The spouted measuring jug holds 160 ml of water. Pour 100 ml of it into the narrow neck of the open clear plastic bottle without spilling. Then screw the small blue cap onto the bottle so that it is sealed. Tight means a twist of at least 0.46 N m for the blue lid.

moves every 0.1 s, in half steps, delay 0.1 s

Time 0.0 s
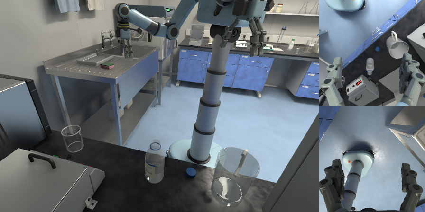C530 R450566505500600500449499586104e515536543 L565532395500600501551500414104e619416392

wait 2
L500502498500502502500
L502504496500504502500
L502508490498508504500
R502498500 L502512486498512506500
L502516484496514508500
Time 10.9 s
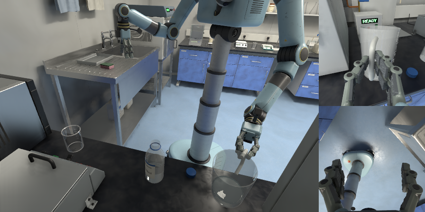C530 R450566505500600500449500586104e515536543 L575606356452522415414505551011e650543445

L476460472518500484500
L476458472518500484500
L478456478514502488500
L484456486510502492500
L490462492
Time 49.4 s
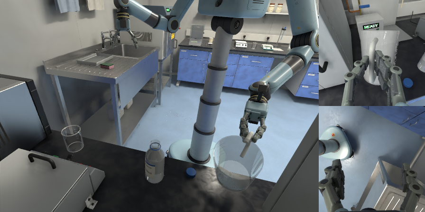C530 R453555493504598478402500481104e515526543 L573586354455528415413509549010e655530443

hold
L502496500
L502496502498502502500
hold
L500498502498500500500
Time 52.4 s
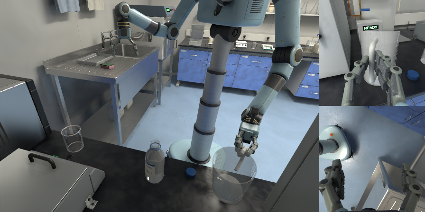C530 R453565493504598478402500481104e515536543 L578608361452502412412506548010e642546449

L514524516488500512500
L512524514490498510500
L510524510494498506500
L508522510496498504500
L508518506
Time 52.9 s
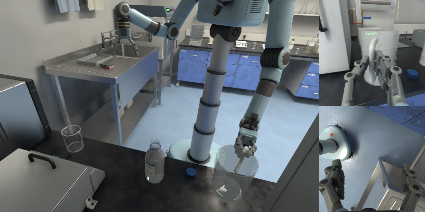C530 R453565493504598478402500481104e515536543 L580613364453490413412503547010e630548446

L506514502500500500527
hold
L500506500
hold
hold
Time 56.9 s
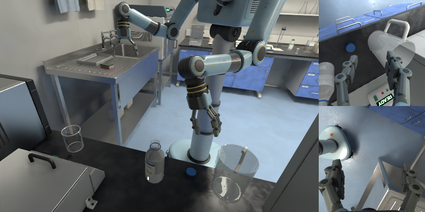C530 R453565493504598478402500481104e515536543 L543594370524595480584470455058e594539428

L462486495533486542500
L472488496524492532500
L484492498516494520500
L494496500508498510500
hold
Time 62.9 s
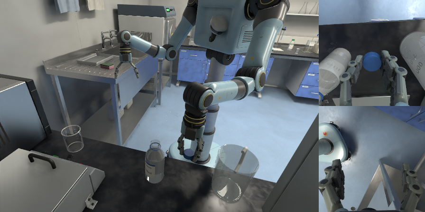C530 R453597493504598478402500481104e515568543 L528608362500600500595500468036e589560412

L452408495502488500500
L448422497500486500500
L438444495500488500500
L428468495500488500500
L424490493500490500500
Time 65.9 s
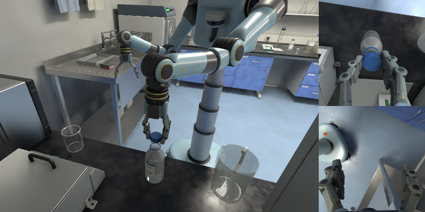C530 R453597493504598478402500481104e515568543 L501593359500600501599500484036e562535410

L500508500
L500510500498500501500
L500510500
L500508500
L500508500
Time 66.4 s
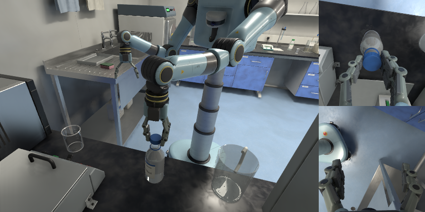C530 R453597493504598478402500481104e515568543 L501595359500600500599500484036e562536411

L499506498
L499504498
L502504499
L502504499
hold
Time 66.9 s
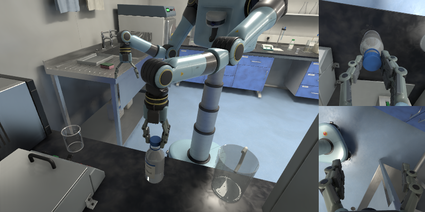C530 R453597493504598478402500481104e515568543 L501597359500600500599500484036e562535410

L500502500
L500502500
L501504502
L501504502
L501506502
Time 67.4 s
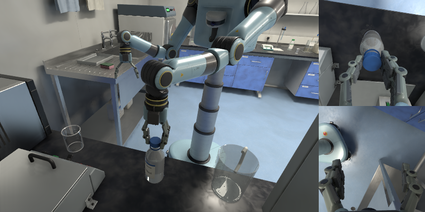C530 R453597493504598478402500481104e515568543 L501598359500600500599500484036e561535410

hold
hold
hold
hold
L500500500500500500520
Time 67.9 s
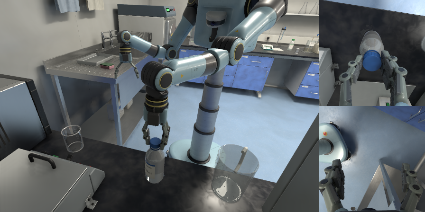C530 R453597493504598478402500481104e515568543 L501599359500600500599500484036e561535410

hold
hold
hold
L501496502500500500514
L501490502
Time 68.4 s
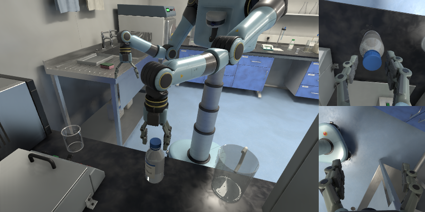C530 R453597493504598478402500481104e515568543 L501598359500600500599500484062e561534410

L501484502
L504476502496506500500
L505470504492514498518
L508474509486528496500
L510480513479540496500
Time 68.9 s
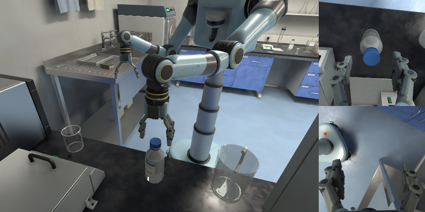C530 R453597493504598478402500481104e515568543 L501592359500600494597498474087e563540413

L515494519473554493500
L516502521469560490500
L516506521469564486500
L516506521469564483500
L515506522468564481500
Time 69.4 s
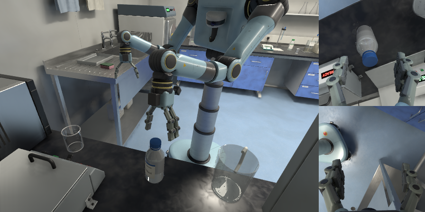C530 R453597493505598478402500481104e515568543 L505592364499596471575481436088e569555422

L516506521467562480500
L515504522468562477500
L514504520469562474500
L513506518470560471500
L511510515469558470500
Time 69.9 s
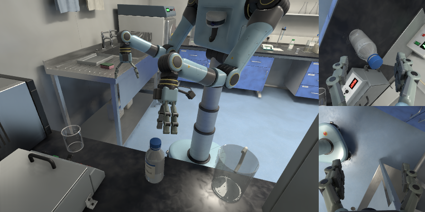C530 R453597493505598478402500481104e515568543 L509593369493584445521448417088e578569439

L509514511469558470500
L505518509468556468500
L503522505467556466500
L501524502466554464500
L501524502466552464500
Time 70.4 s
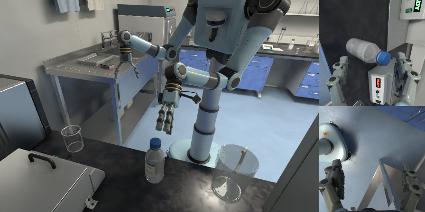C530 R453597493505598478402500481104e515568543 L510598371484568429465429440088e587576451

L501524502466552462500
L501524502465550460500
L501524502464548461500
L500524504464548461500
L502524503463546459500
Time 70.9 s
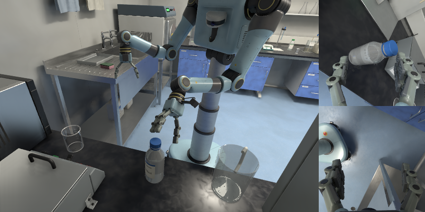C530 R453597493504598478402500481104e515568543 L510604371473554420426435481088e593579456

L501524502462544457500
L501524502462544457500
L500524504462542457500
L500524504460540458500
L500522504464536461500
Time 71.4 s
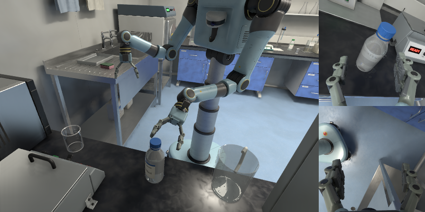C530 R453597493504598478402500481104e515568543 L510610372459539417410470531088e601581459

L502518503469532467500
L501512502477522476500
L501508502485514486500
L501504502492508493500
hold
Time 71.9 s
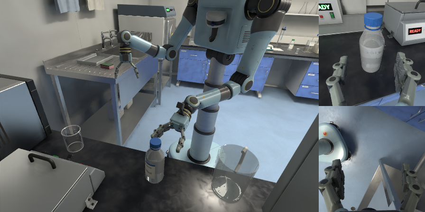C530 R453597493504598478402500481104e515568543 L510614373449531419415500553088e607582458

hold
hold
hold
hold
L499498498
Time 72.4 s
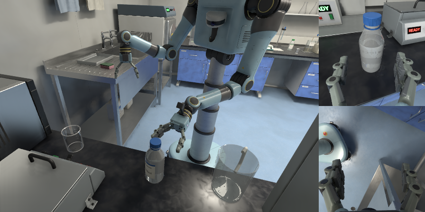C530 R453597493504598478402500481104e515568543 L510614373449530420416500554088e607582458

hold
hold
hold
L498502497
L494508490
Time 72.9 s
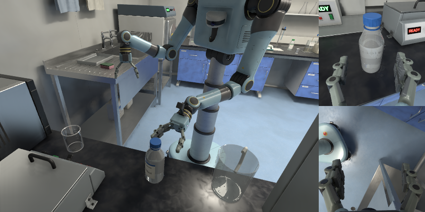C530 R453597493504598478402500481104e515568543 L509614372449530419416500554088e607582458

L490518478502500499500
L486526471
L480526465
L477526465
L479522464
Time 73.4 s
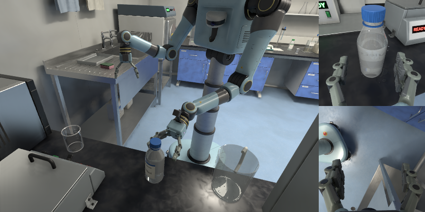C530 R453597493504598478402500481104e515568543 L505620365449531420415500553088e600580450

L480518465
L481512472
L483510475
L490506483
L493504488
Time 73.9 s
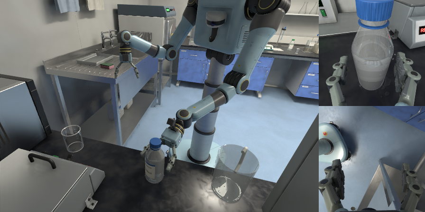C530 R453597493504598478402500481104e515568543 L500623357449531420416500553088e593577443

hold
hold
hold
L502500499500500500460
L502500499500500500460
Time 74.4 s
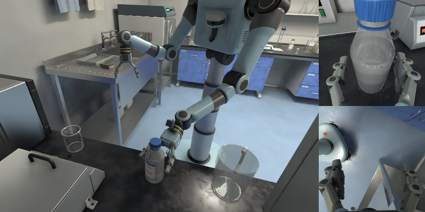C530 R453597493504598478402500481104e515568543 L500623357449531420416500554087e592576442

L500498500500500500460
L501498502500500500460
L501498502500500500460
L501498502500500500490
L500498500500500500490
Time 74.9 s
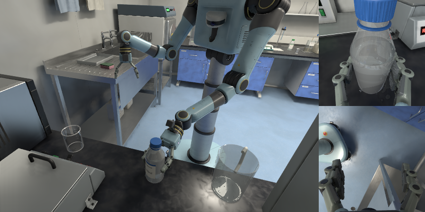C530 R453597493504598478402500481104e515568543 L500623357449531420416500554064e592576442

L500498500500500500490
hold
hold
hold
hold
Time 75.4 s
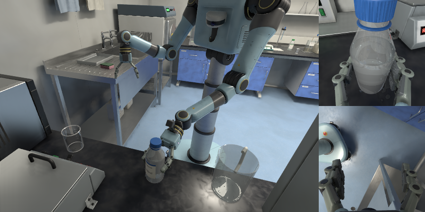C530 R453597493504598478402500481104e515568543 L500623357449531420416500554064e592576442

hold
hold
hold
hold
hold
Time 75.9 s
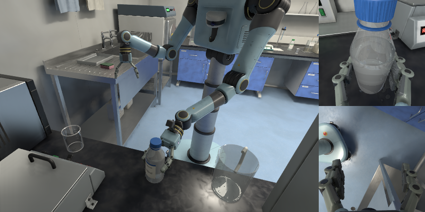C530 R453597493504598478402500481104e515568543 L500623357449531420416500554064e592576442

hold
hold
hold
hold
L500492500
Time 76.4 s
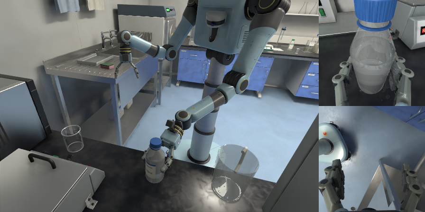C530 R453597493504598478402500481104e515568543 L500623357449531420416500554064e592576442

L498486501
L486474504498502501500
L469468506499506503500
L441462513498514504500
L417464520497522502500
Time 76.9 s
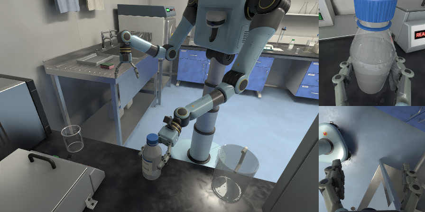C530 R453597493504598478402500481104e515568543 L496619357447531421417499556064e591576443

L396468532495532503500
L389474543497538502500
L393480555496542500500
R497500499499500503496 L400482562496544498500
R481512488495502507500 L410488573496546498500
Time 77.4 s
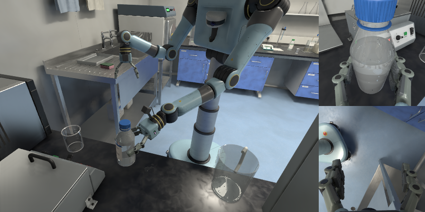C530 R453597493504598478402500481104e515568543 L467612369423527442440502580064e576569440

R465520476489504513460 L420488578498548497500
R470510476490498510460 L436494581498546497500
R483488482495486507500 L446496582499544494500
R489466481498470508500 L456500583498542492500
R486454476499454510500 L463498584498542492500
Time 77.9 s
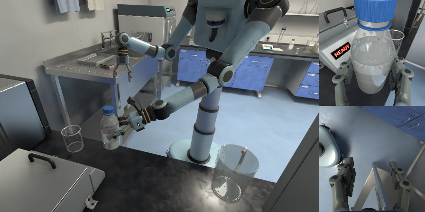C530 R447597487499596473404491472060e513566541 L451610389408530474475507597064e569563439

R482442469497442511500 L471500586499542491500
R480434465498434513500 L476498587499542491500
R479430464498430513500 L482498589499542491500
R478430462498428513500 L487498590499542491500
R478430462496430514500 L491496588498542489500
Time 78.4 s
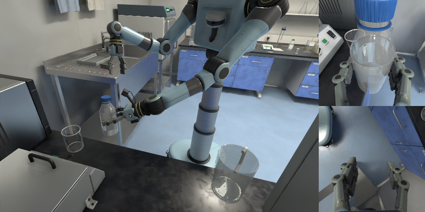C530 R441581478505596473436482425060e503554532 L445611411407537507511509599064e565560439

R480432461497430515500 L495494588498542489500
R488440459497430515500 L499490591498542489500
R495452452498430513500 L502486591497542490500
R509472444498430513500 L505482589497542490500
R519486436496430514500 L506480587497540490500
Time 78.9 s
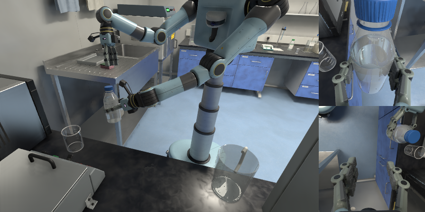C530 R438569468510596475488477404060e496541525 L444609431418545535543510590064e561557441

R525500439498436513500 L505476578498536492500
R525504447498446513500 L507478565498530492500
R519504461498462508500 L506482547499522494500
R513502474499476505500 L504486530500516496500
R505500488499488503500 L502492515
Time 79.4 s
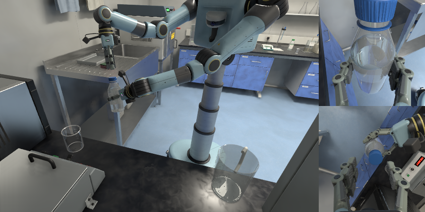C530 R443569455512597479536476410060e498531515 L445605446432551553565508575064e556554444

hold
hold
L503496501
hold
hold
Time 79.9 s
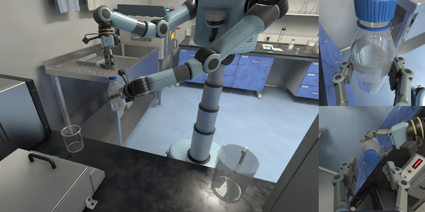C530 R443569454512597480539477411060e498530514 L445604448434552555567507574064e555552444

R503504501500500500494
R503510498
R504520495
R505528493498500501500
R507534492
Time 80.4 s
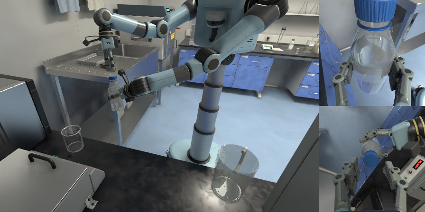C530 R444572453512597480539477411054e498530514 L445604448434552555567507574064e555552444

R505532493
R506528494
R504520495
R503514498
R502506499
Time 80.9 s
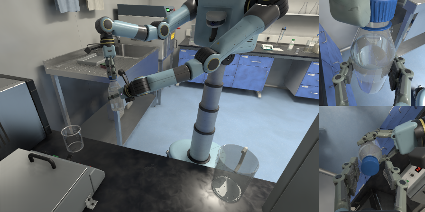C530 R445580451512597479539476411054e499532514 L445604448434552555567507574064e555552444

hold
hold
R501498502500500500460
R501500502500500500460
R501500502500500500460
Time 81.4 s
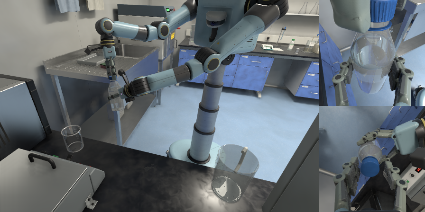C530 R445580451512597479539476411043e499532514 L445604448434552555567507574064e555552444

R501498502500500500460
R503498498500500500490
R502498499500500500490
R502498499498500501490
R502500499
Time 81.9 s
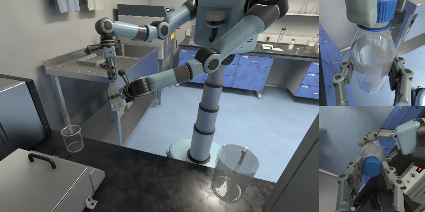C530 R445580451512597480539477411036e499532514 L446604447434551555567507574064e555552444

R503502498499504498500
R503502498501522495500
R503502498506546490500
R503502498507570484500
R502500499510588481500
